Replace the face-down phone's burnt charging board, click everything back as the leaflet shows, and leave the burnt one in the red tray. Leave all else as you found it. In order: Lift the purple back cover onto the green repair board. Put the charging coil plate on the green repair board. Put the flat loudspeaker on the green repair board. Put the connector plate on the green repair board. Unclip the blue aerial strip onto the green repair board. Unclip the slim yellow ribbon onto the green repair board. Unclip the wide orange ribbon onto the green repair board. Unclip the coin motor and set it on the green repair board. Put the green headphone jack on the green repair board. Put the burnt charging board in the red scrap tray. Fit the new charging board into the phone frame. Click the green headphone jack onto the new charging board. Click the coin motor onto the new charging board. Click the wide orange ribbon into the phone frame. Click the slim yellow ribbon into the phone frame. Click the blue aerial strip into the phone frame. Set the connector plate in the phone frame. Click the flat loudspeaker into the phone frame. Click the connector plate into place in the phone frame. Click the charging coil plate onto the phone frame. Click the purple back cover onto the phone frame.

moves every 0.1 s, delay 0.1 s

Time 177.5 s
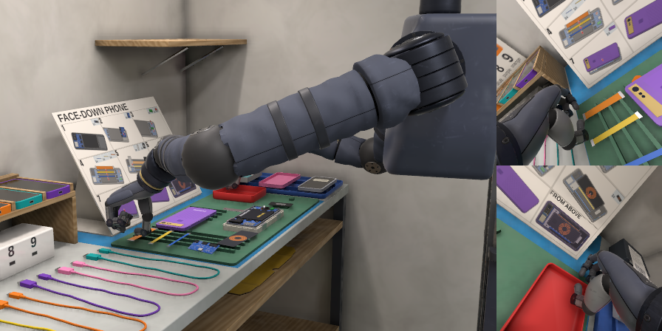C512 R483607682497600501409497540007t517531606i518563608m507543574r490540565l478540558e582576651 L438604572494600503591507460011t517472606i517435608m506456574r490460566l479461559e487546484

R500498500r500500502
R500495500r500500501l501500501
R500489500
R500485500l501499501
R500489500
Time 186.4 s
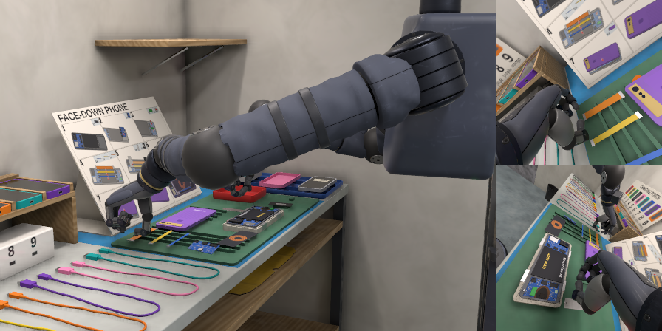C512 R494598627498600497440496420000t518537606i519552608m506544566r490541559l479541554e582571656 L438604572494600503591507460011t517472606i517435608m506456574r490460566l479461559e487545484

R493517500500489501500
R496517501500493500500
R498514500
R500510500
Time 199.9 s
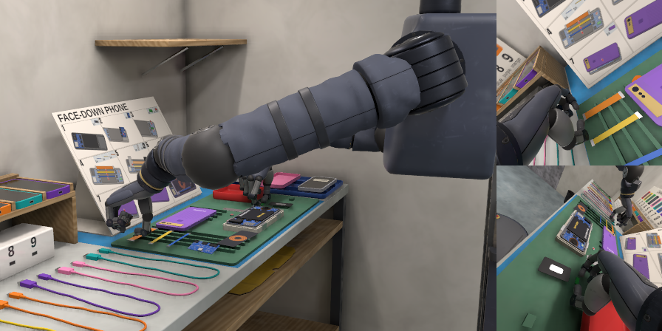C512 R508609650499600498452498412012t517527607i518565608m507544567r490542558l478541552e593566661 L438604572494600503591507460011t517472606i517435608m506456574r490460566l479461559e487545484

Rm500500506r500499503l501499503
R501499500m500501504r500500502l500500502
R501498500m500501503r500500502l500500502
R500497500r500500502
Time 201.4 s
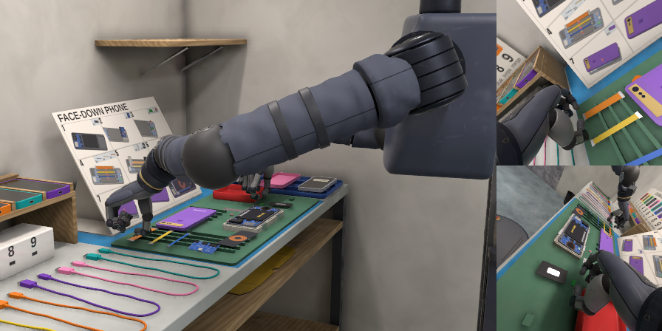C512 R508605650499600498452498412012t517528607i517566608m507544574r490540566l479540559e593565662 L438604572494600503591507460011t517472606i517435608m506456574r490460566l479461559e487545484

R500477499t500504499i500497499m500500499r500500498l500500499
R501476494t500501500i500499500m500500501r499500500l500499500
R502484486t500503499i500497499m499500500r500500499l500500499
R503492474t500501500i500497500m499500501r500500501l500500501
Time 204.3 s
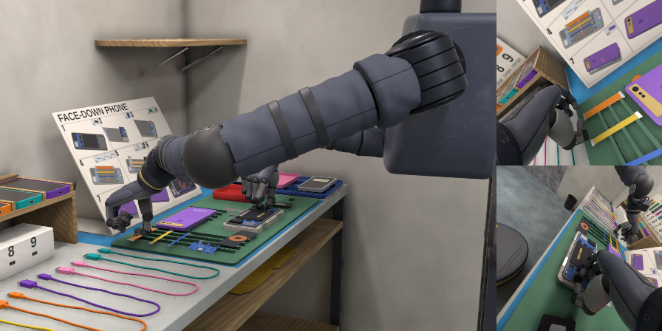C512 R510606629499600497453497412005t517532607i518561607m506543574r490540566l478539560e596570658 L438604572494600503591507460011t517472606i517435608m506456574r490460566l479461559e487545484

Ri499502502
Rt500504500i500497502
Rt500505500i500496501
R500501501i500496501
Rt500499499i501495500
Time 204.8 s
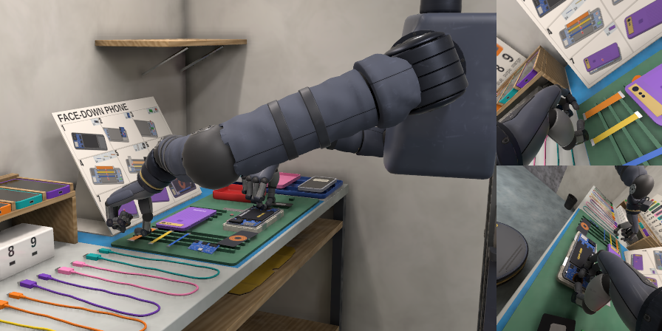C512 R510606629499600498453497412002t517534607i518559608m506543574r490540566l478539560e597569658 L438604572494600503591507460011t517472606i517435608m506456574r490460566l479461559e487545484

Ri500495500
R500500499i500495500
Rt500500499i500499500
Rt501503499i501498498m500500499r500500499l501500499
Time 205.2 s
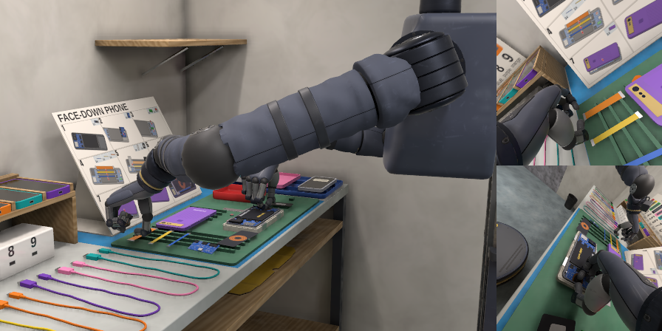C512 R510606629499600498453498412001t517533606i519555608m506543574r490540566l478539560e596569658 L438604572494600503591507460011t517472606i517435608m506456574r490460566l479461559e487545484

Rt501506498i501496497m500500497r500500497l501500497
R500499500t501507497i501494496
R500498500m500500497r500500497l501500497
R500497500t501507497i501492496m500500497r500500497l501500498
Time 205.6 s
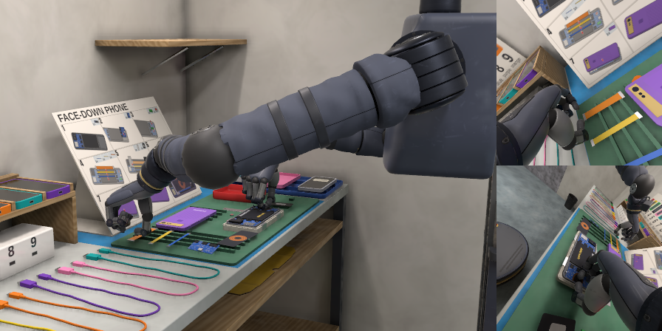C512 R510606629499600498453498412000t517534606i519555608m506543571r490540563l479539557e596569658 L438604572494600503591507460011t517472606i517435608m506456574r490460566l479461559e487545484

R500496500m500500497r500500497l501500498
R500495501t500506497m500500497r500500497l500500498
R500494500t501507497m500500497r500500497l500500498
R500493500m500500497l500500498
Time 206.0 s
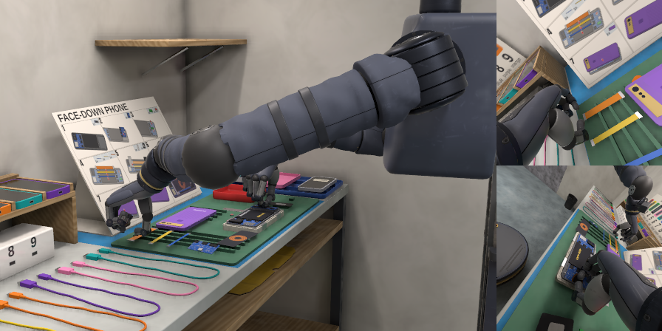C512 R510604629499600498453498412000t518535606i519554608m506543567r490540560l479539554e596569659 L438604572494600503591507460011t517472606i517435608m506456574r490460566l479461559e487545484

R500493500m500500497r500501498l500501498
R500495500m500501498
hold
Rm500501499r499501499l500501499
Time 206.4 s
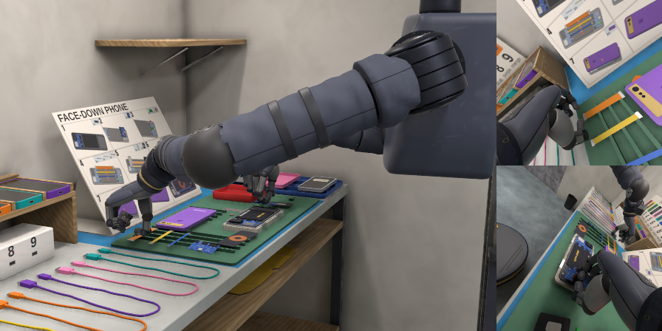C512 R510602629499600498453498412000t518535606i519554608m506545563r490541557l478541552e596568659 L438604572494600503591507460011t517472606i517435608m506456574r490460566l479461559e487545484

hold
hold
Rr500501499l500501499
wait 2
R501493500
R500486501
R497485506500503500500
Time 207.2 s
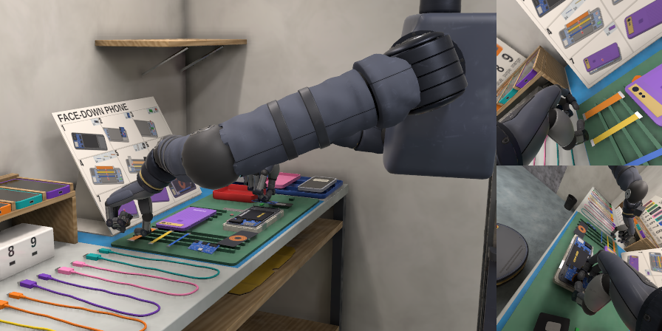C512 R510600629499600498453498412000t518535606i519554608m506545563r490542556l478542551e596568660 L438604572494600503591507460011t517472606i517435608m506456574r490460566l479461559e487545484

R494490514500506500500
R489496527499510500500
R485499538499514501500
R483500543499516501500
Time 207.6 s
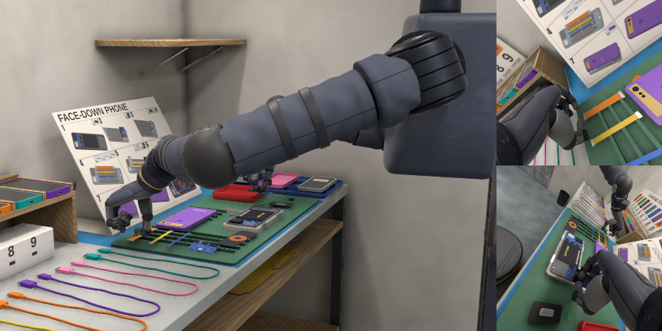C512 R507596637499600497444497417000t518535606i519554608m506545563r490542556l478542551e595566661 L438604572494600503591507460011t517472606i517435608m506456574r490460566l479461559e487545484

R483499543500516501500
R483499543500516501500
R483500542500516501500
R484503540500516501500
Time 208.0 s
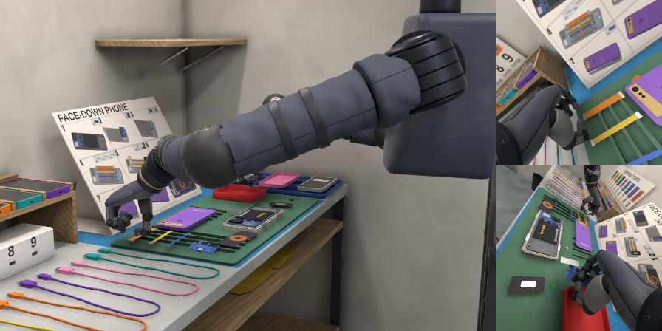C512 R499596658496600497424495435000t518535606i519554608m506545563r490542556l478542551e592564663 L438604572494600503591507460011t517472606i517435608m506456574r490460566l479461559e487545484

R486505535500514501500
R490507526500510500500
R494508515501506500500
R497509507501503500500
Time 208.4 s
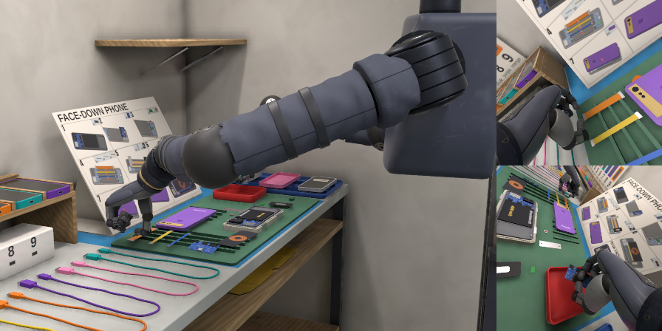C512 R494599669496600496415495447000t518535606i519554608m506545563r490542556l478542551e589563663 L438604572494600503591507460011t517472606i517435608m506456574r490460566l479461559e487545484

R499506502
R500503500
hold
hold
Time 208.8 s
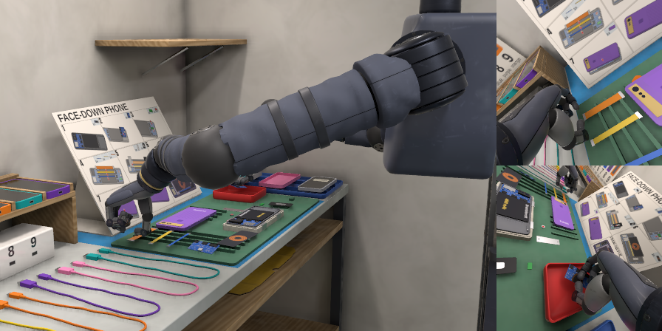C512 R494601670496600497414495449000t518535606i519554608m506545563r490542556l478542551e589564662 L438604572494600503591507460011t517472606i517435608m506456574r490460566l479461559e487545484

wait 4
R500506500
R500513500
R500516499
R500515500
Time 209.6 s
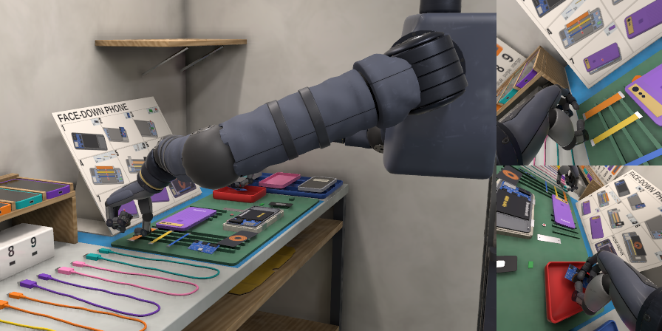C512 R494603670496600497414495449000t518535606i519554608m506545563r490542556l478542551e589565662 L438604572494600503591507460011t517472606i517435608m506456574r490460566l479461559e487545484

R501511500
R501506500
R500503500
R500503500
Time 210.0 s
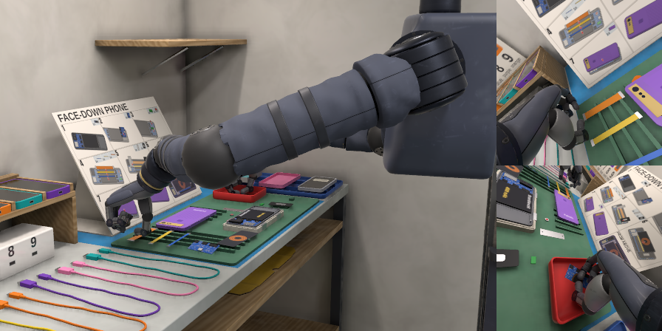C512 R494608670496600497414495449000t518535606i519554608m506545563r490542556l478542551e589566660 L438604572494600503591507460011t517472606i517435608m506456574r490460566l479461559e487545484

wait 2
Rt501504498i501497498
Rt500500501i500499500
Rt500498500i500501500
Rt500496501i500503500
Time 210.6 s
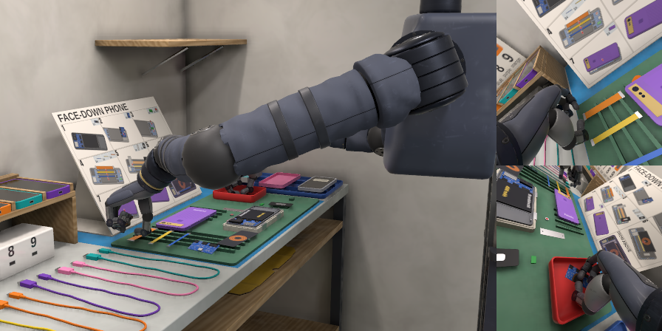C512 R494608670496600497414495449000t518535606i519554608m506545563r490542556l478542551e589567660 L438604572494600503591507460011t517472606i517435608m506456574r490460566l479461559e487545484

Rt500495500i499505500
Rt500496501
Rt500497500i499504501
Ri499503501
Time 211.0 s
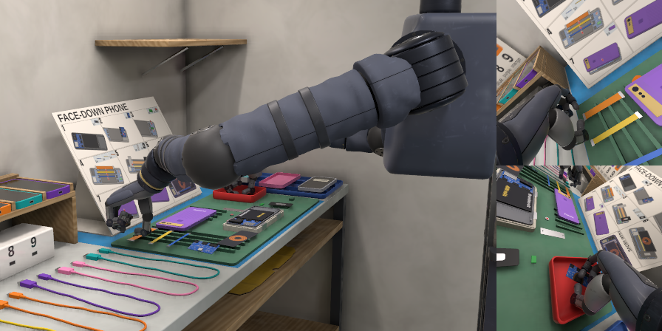C512 R494609670496600497414495449006t518531606i518559608m506545563r490542556l478542551e589567660 L438604572494600503591507460011t517472606i517435608m506456574r490460566l479461559e487545484

hold
R500499500i499502500
R500496500t500502500
R500490500i500501500
R500483500i500501500m500499505r500500503l500498503
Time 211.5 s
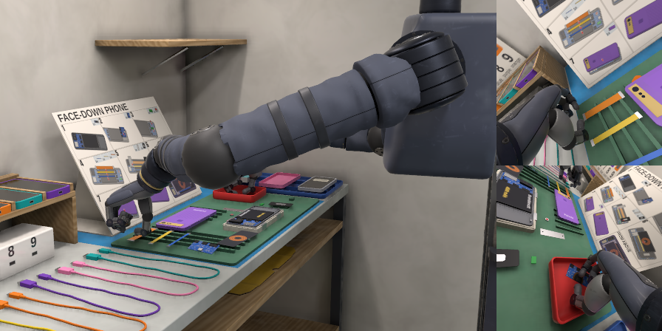C512 R494608670496600497414495449007t518531606i518561608m506545563r490542556l478542551e589566661 L438604572494600503591507460011t517472606i517435608m506456574r490460566l479461559e487545484

R500478500m500500506r500499504l500499503
R500481500m500500506r500498508l501498506
R500490500m500500506l500500504
Rm500500502l500500503
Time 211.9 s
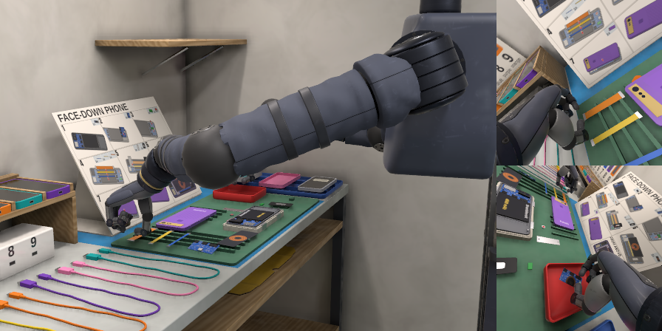C512 R494600670496600498414495449006t518532606i518562608m506544569r490540562l478540556e589564662 L438604572494600503591507460011t517472606i517435608m506456574r490460566l479461559e487545484

Rm500500502r500500502l500500502
Rm500500502r500500502
hold
Rm500500502l501500501
hold
Rl500499501
Rl500499501
hold
L500495500i500501499
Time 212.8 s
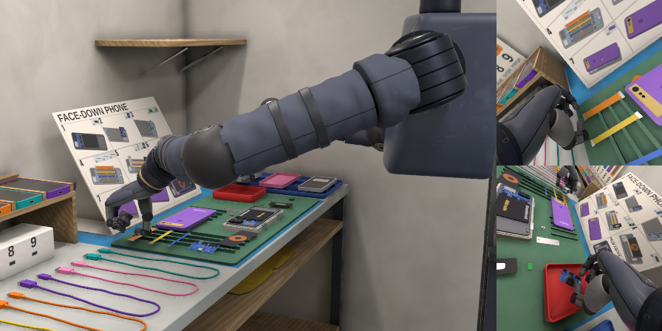C512 R494600670496600497414495449006t518532606i518562608m506544574r490540566l478539560e589564663 L438604572494600503591507460011t517472606i517435608m506456574r490460566l479461559e487545484

L500486500t501497499i501504498m500500499r500499498l500500499
L504482498501500500500t500499500i500501499m500500501r500499500l501500500
L512485495502501499500t500498500i500502500m500500499r500500499l500500499
L524491490504501497500t500498500i500502500m500500497r500500497l501500498
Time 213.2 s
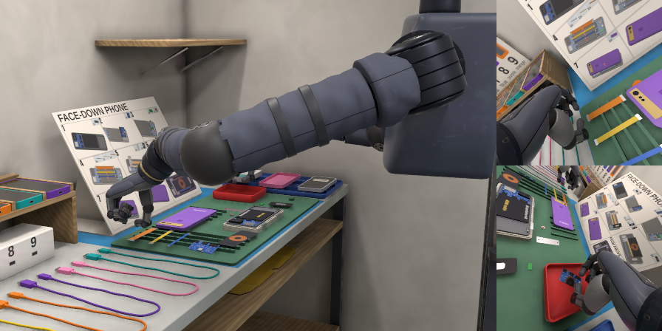C512 R494600670496600497414495449006t518532606i518562608m506544574r490540566l479539560e589564663 L439599572494600504591507460009t518470606i518436607m506457574r490459566l479461559e486544483

L537497484506502496500
L547500481508503495500t500500501i500500501m500500502r500500501l500500501e510506461
L550501480509503494500t500498500i500502500m500500502r500500501l500500501e512506461
L548503481508502494500t500499500i500501500m500500503r500500503l500500502e514507464
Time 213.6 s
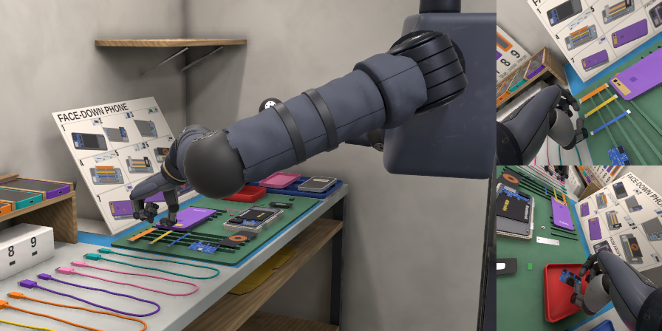C512 R494600670496600497414495449006t518532606i518562608m506544574r490540566l479539560e589564663 L458598564501599515590506457006t517468606i518438608m506457573r490460565l479461558e490546466

L544506483508502494500t500499500i500501500e516509468
L536510486506502495500t500501500i500499500e515509474
L524514490504502497500e512509483
L513514495e507507491
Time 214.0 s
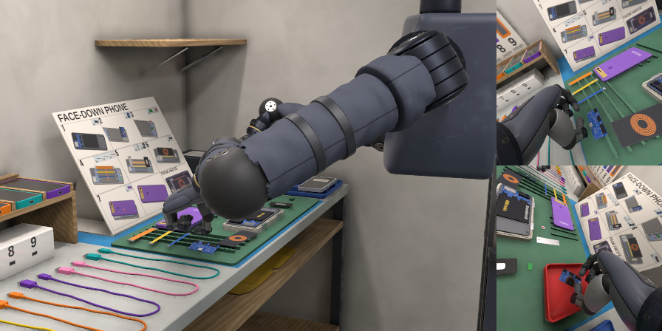C512 R494600670496600497414495449006t518532606i518562608m506544574r490540566l479539560e589564663 L473600559507597523590504456005t517468606i518438608m506457574r490460566l479461559e495549457

L505512498
L501507500500500499500
L500503500
hold
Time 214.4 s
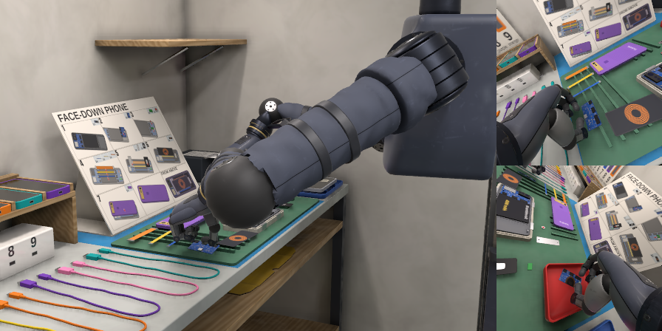C512 R494600670496600497414495449006t518532606i518562608m506544574r490540566l479539560e589564663 L475605558508597524589504455006t517468606i518438608m506457574r490460566l479461559e497551454

L500500500
hold
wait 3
L501506502501500501500
L501512504
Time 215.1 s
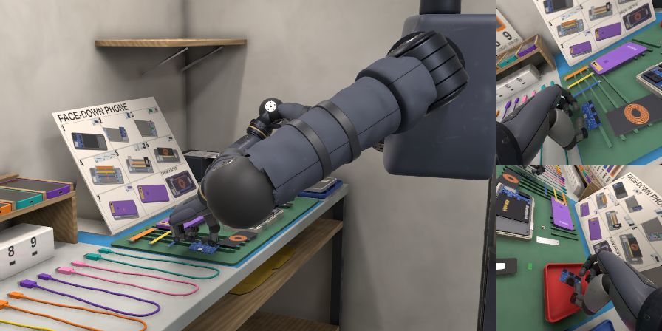C512 R494600670496600497414495449006t518532606i518562608m506544574r490540566l479539560e589564663 L475605558508597524589504455006t517468606i518438608m506457574r490460566l479461559e497551455

L501512503501499500500
L500508502
L501505501
hold
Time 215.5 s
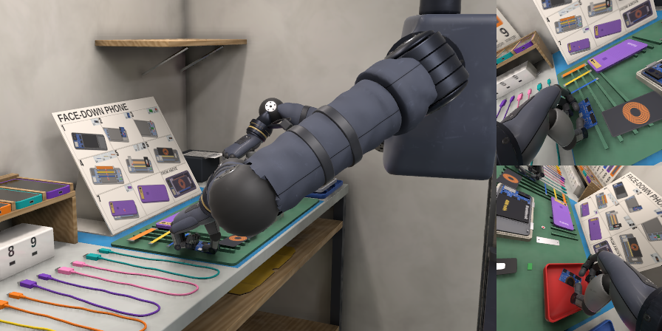C512 R494600670496600497414495449006t518532606i518562608m506544574r490540566l479539560e589564663 L475609560508596526590505456006t517468606i518438608m506457574r490460566l479461559e499555456

L500501500t500500501
hold
hold
hold
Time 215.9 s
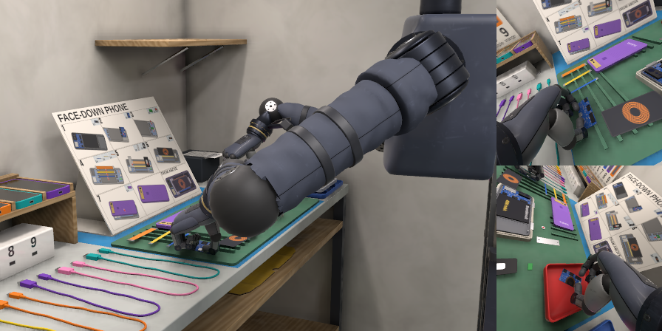C512 R494600670496600497414495449006t518532606i518562608m506544574r490540566l479539560e589564663 L475609560508596526590505456006t517468606i518438607m506457574r490460566l479461559e499555456

Lt500497501i500504501
Lt500496500
Li500505500
L500501500t500498500i501505500
Lt500498500i501505500
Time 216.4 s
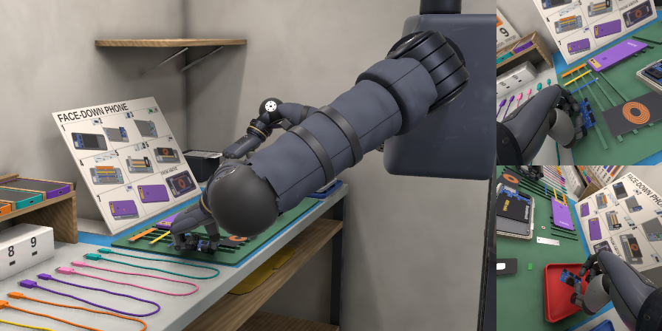C512 R494600670496600497414495449006t518532606i518562608m506544574r490540566l479539560e589564663 L475609560507596526590505456001t517465606i518441608m506457574r490460566l479461559e499555456

Lt500503500i500505500
Lt500502500i500501500
Lt500499498i500502498m500500499r500500499l500500499
Lt501495497i501504497m500500497r500500497l500500497
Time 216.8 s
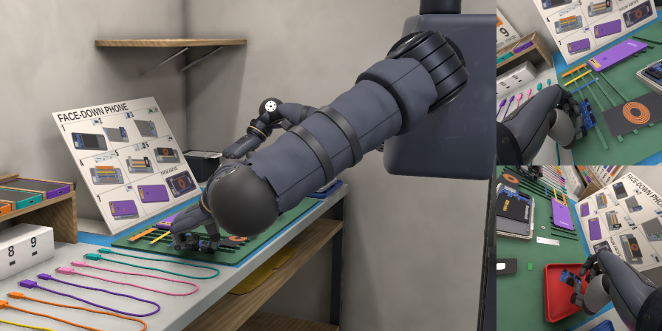C512 R494600670496600497414495449006t518532606i518562608m506544574r490540566l479539560e589564663 L475609560507596526590505456000t517466606i519446608m506457574r490460566l479461559e499555456

Lt501494497i501505497l501500497
Lm500500497r500500497
Lt501493498i501507497m500500497r500500497l501499497
Lm500500497
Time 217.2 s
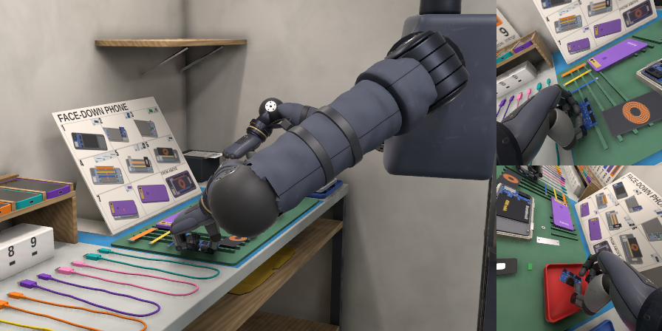C512 R494600670496600497414495449006t518532606i518562608m506544574r490540566l479539560e589564663 L475610560508596526590505456000t518465606i519445607m506457571r490460563l479461557e499555456

Lt501493497m500500497r500500497l500500498
Lm500500497r500500497l500500498
hold
Lm500500497r500499497l500499498
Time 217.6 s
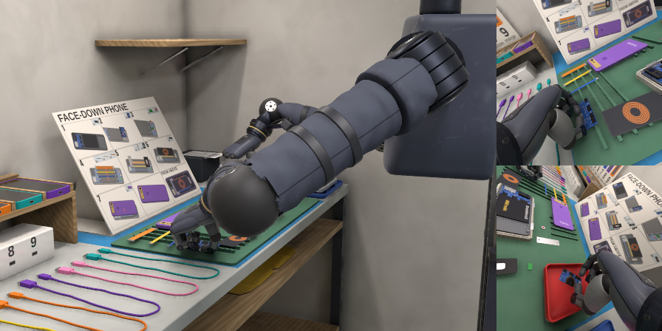C512 R494600670496600497414495449006t518532606i518562608m506544574r490540566l479539560e589564663 L475609560508596526590505456000t517465606i519445608m506457567r491460559l479460553e499555456

L500499500
L500498500
L500496500m500499498r499499499l500499499
L500495500499500501500
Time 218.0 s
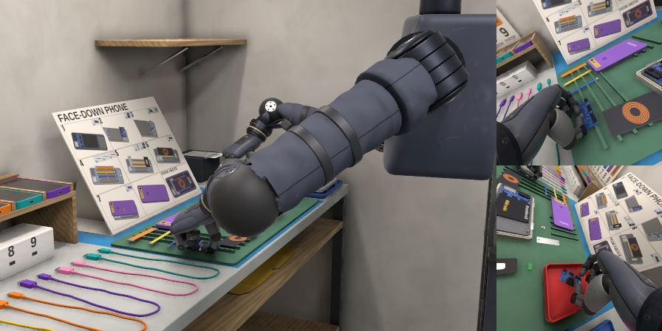C512 R494600670496600497414495449006t518532606i518562608m506544574r490540566l479539560e589564663 L475609560508596526590505456000t518465606i519446608m506457564r491459557l479460552e499554456

L500493501495500503500
L501491502490500504500m500499500r500498499l500499500
L501490502486500505500
L501492501485500506500e486490523
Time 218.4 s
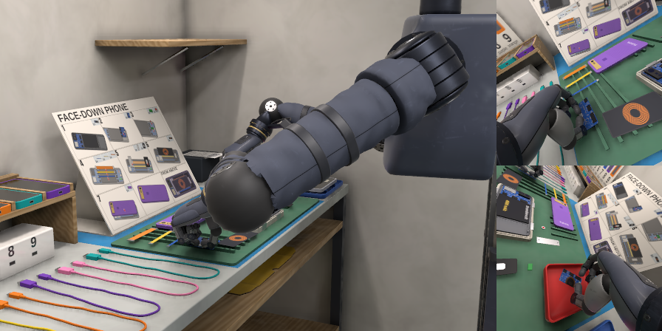C512 R494600670496600497414495449006t518532606i518562608m506544574r490540566l479539560e589564663 L475606560504598519590505456000t518465606i519446608m506456563r490458556l478458551e497553459

L501494501488500505500e490493518
L500495500493500503500e494495512
hold
L500499500499500500500
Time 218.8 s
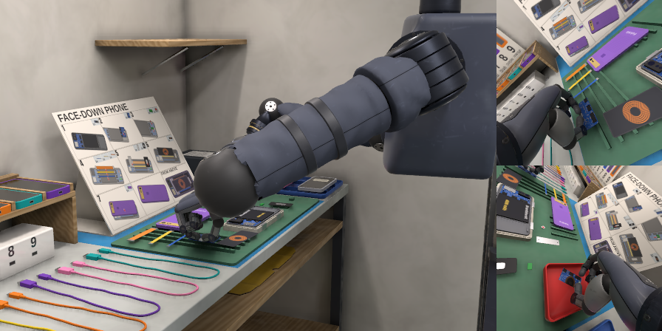C512 R494600670496600497414495449006t518532606i518562608m506544574r490540566l479539560e589564663 L475604560497600502589503455000t518465606i519446608m506455563r490457556l478458551e492551466

L500500500
hold
hold
hold
hold
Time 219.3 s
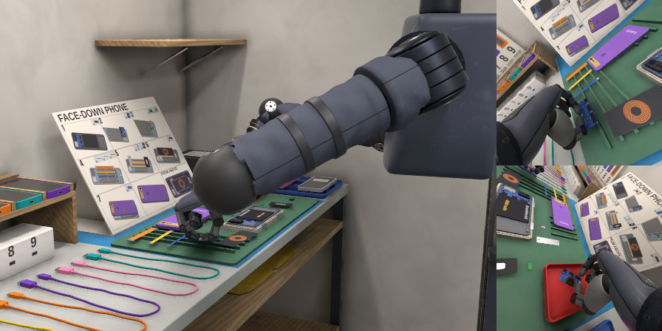C512 R494600670496600497414495449006t518532606i518562608m506544574r490540566l479539560e589564663 L475603560497600501589503455000t518465606i519446608m506455563r490457556l478458551e492550467

R500491500 L500490500
R500482499 L500481501500501500500
R503482497500497500500 L502481504500503500500
R508488494500494500500 L505488507500506500500
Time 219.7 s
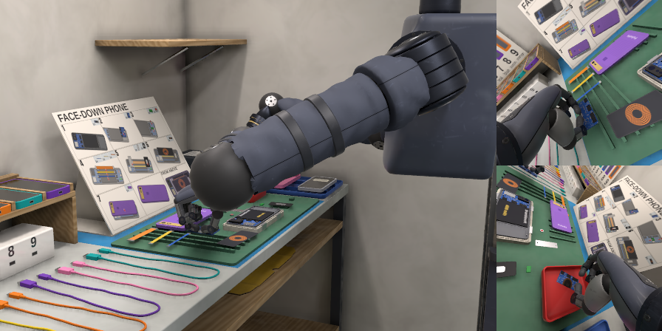C512 R494595669496600497415495447006t518532606i518562608m506544574r490540566l479539560e589562664 L475598560497600501588503454000t518465606i519446608m506455563r490457556l478458551e491548467

R514495490501490499500 L507493514500511500500
R519498486501486499500 L509497520500516500500
R521500484501484499500 L511500523500518500500
R521500483501483499500 L512500523500518500500
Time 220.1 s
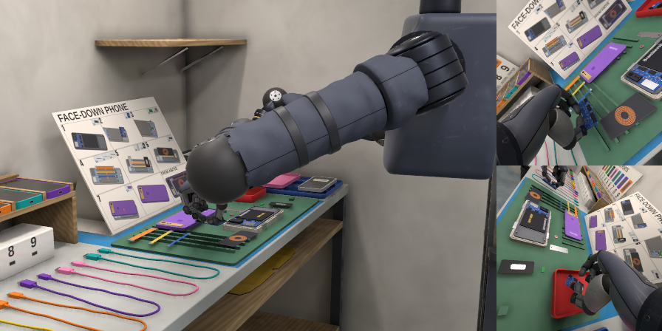C512 R500593665497600498424496435006t518532606i518562608m506544574r490540566l479539560e592561665 L478596566498600501579503439000t518465606i519446608m506455563r490457556l478458551e490547469

R521500483501483498500 L512500523500518500500e495495512
R521500484501484498500 L510500522500518500500e494492512
R520501484501485499500 L511500522500518500500
R518500486500487499500 L511500522501518500500
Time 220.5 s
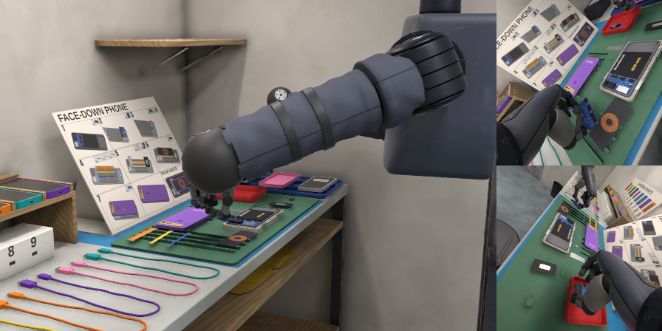C512 R509593658499600500442499418006t518532606i518562608m506544574r490540566l479539560e596560666 L483596576498600501560502420000t518465606i519446608m506455563r490457556l478458551e488545475

R513500490500490499500 L511499523501518500500
R508500494500494499500 L511499522500518500500
R503500497500497499500 L511500522500518500500
L511500523500518499500
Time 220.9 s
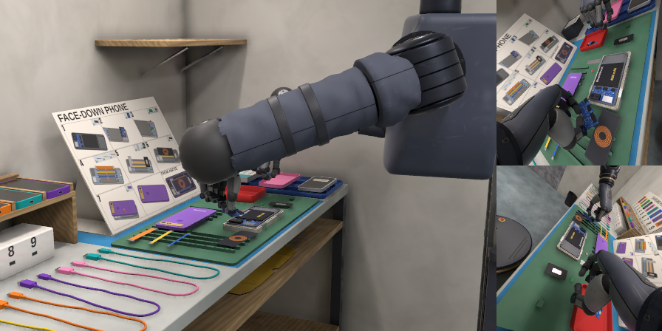C512 R514593654500600500453500412006t518532606i518562608m506544574r490540566l479539560e599559666 L488596586498600502537502407000t518465606i519446608m506455563r490457556l478458551e486543481

L510499523500518500500
L511499522501518500500e497490521
L511500522501518500500
L511500522500518500500
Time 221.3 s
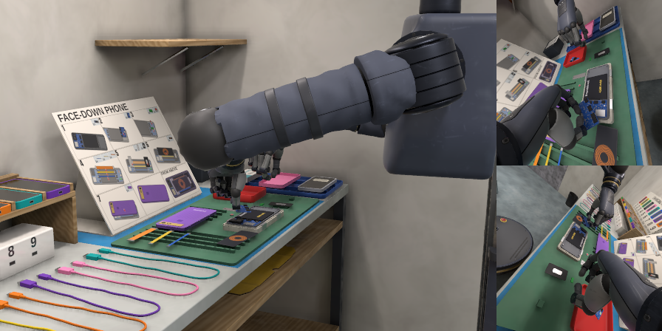C512 R514593654500600500453500412006t518532606i518562608m506544574r490540566l479539560e598559666 L493596596499600503511503401000t518465606i519446608m506455563r490457556l478458551e485540490

L511501522500518500500
L511500523500518500500
L511500523500518500500
L511500522500517500500
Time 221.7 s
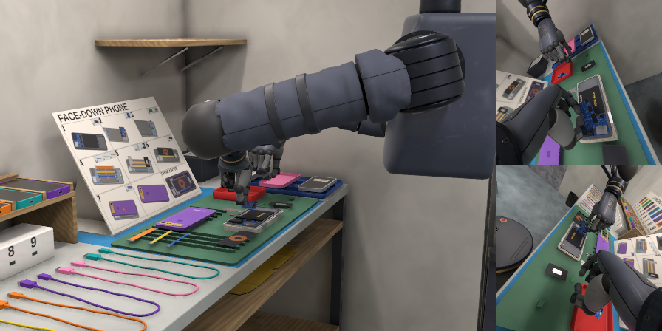C512 R514593654500600500453500412006t518532606i518562608m506544574r490540566l479539560e598559666 L498596605500600502484502401000t518465606i519446608m506455563r490457556l478458551e485538501

L510503521500516500500
L509507518500515500500
L507511513501511500500
L504514508501507500500
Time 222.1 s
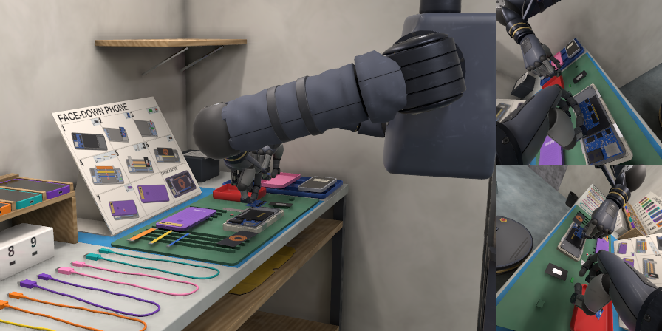C512 R514593654500600500453500412006t518532606i518562608m506544574r490540566l479539560e598559666 L502598614501600502462502408000t518465606i519446608m506455563r490457556l478458551e489540512

L501513503
L501510501500501500500
L500508500
L500506500
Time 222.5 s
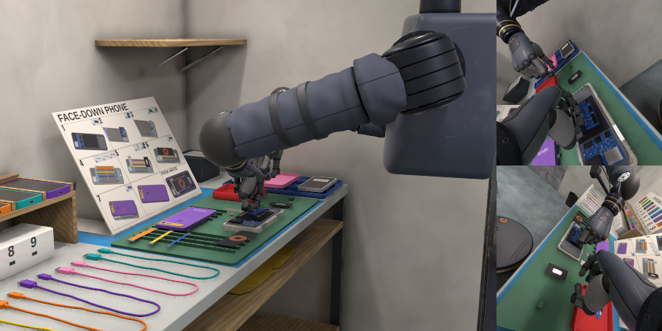C512 R514593654500600500453500412006t518532606i518562608m506544574r490540566l479539560e598559666 L502603615501600502458503409000t518465606i519446608m506455563r490457556l478458551e491544515

L500505499
L500503499
hold
hold
hold
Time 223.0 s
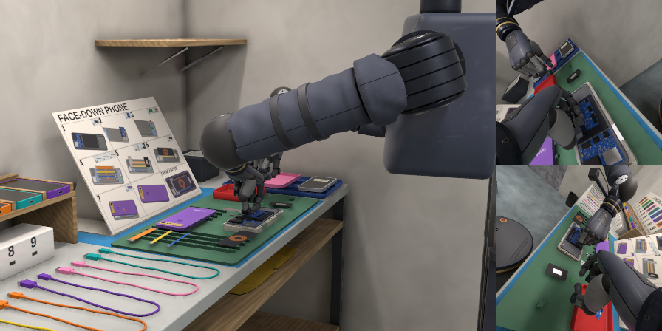C512 R514593654500600500453500412006t518532606i518562608m506544574r490540566l479539560e598559666 L502605615501600503458503409000t518465606i519446608m506455563r490457556l478458551e492545515

L500501499t500495498i501505497
Lt500498499i500502499
Lt500501500i500499500
Lt500502500i500498500
Lt500504501i499496500
Lt500505500i499495500
Lt500505500i499492500m500501505r500502504l501502503
L500500500t500504500m500500506l500501503
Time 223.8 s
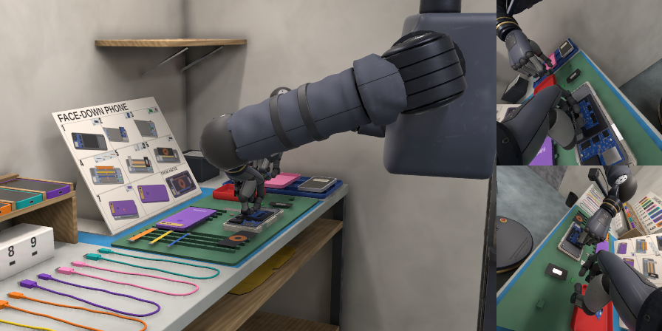C512 R514593654500600500453500412006t518532606i518562608m506544574r490540566l479539560e598559666 L502605615501600502458503409005t518468606i518442608m506455563r490457556l478458551e492545515

Li500497500m500500506r500502507l500501504
L500499500m500500506r500501504l500501502
L500498500t500499500i500501500m500501506r500501506l501502505
L500497500t500496499i500504499m500501502r500500502l501501503
